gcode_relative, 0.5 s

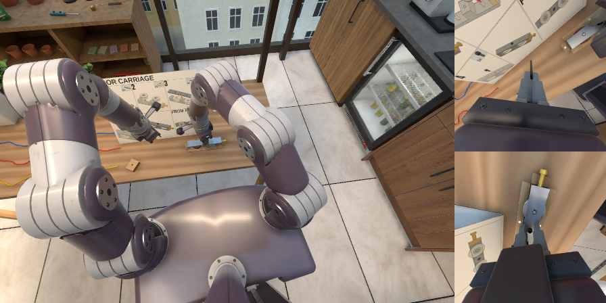R 462 -26 40, 1 0 -100, -96 -28 -1, 16. L 478 172 152, 34 -1 -94, -79 -55 -28, 4. Camera 4 -15 824, 43 -11 -90, -26 -97 0

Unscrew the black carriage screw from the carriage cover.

T1 G91 G1 X-0.1 Y0.2 Z0.3 A0.4 B0.2 C-62.5 S16.4
T2 G91 G1 X0.0 Y0.0 Z0.0 A0.0 B0.0 C0.0 S0.0
